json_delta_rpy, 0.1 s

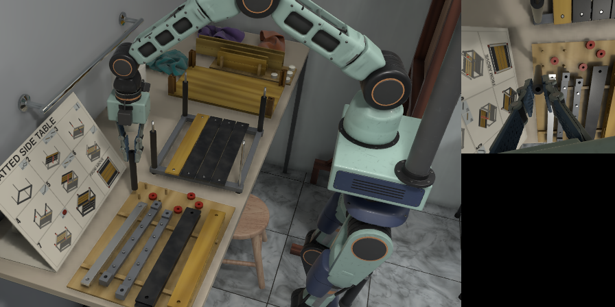R 619 121 167, 0 1 -100, -98 -18 -1, 17. Camera 135 1094 1049, 17 -76 -63, -96 -27 7

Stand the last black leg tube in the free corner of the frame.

{"arm": {"position": {"x": -3.6, "y": -1.9, "z": 16.8}, "grip": 0.09}}
